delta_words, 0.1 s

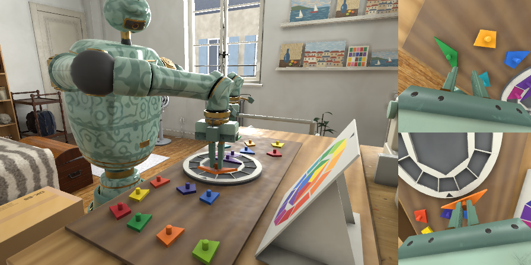R 47 261 627, 0 100 -1, 93 -1 -36, 11. L 146 273 1051, 0 100 -1, -4 -1 -100, 32. Base. Camera 1143, 0 26 96, 100 1 0

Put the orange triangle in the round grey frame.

R left 5 up 1 away 43 cw 24 close 11 L right 14 down 5 away 37 tipaway 0 B500500500
